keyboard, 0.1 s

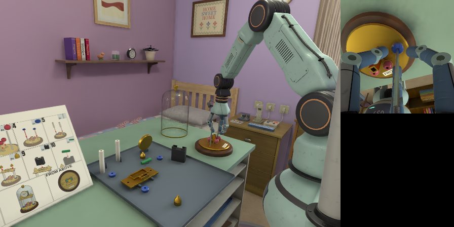R 259 368 1007, -1 100 0, 100 1 -2, 35, tips 0 -26 147, 22 13 146, -22 13 147. Base. Camera 1298, 1 27 96, 100 -3 0

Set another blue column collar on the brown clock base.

> r13 z7 thumb 0 -2 0 index 2 1 0 middle -2 1 0
